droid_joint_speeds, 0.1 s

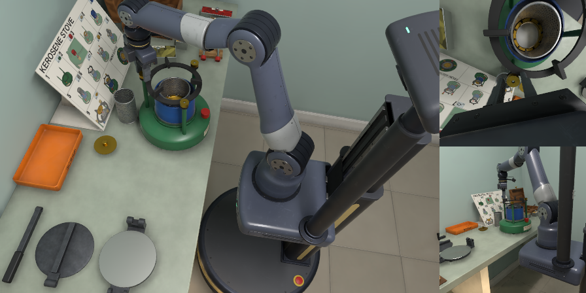R joints 22 34 64 0 82 -66, 534 -189 234, 0 0 -100, -70 71 0, 35. Torso joints 458. Base. Camera 266 554 1035, 0 -54 -84, -99 -13 9

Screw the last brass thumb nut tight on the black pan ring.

[0.00, 0.01, -0.02, 0.01, 0.01, -2.23, 0.69, 0.000, 0.000, 0.000, 0.00]
